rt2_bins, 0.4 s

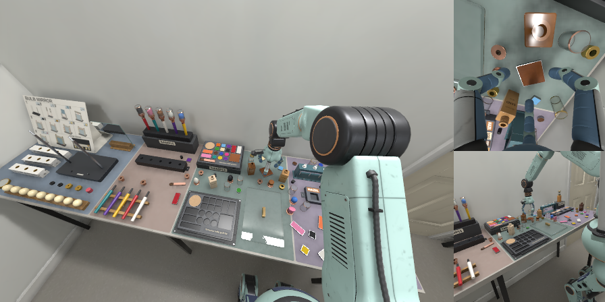R 544 101 65, 0 0 -100, 98 -22 0, 74, tips 0 -45 147, 39 22 146, -39 22 146. Base. Camera 49 224 713, 65 12 -75, 18 -98 0

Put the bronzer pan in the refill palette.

0 128 127 115 129 129 128 123 128 128 128 128 128 128 128 128 128 128 128 128
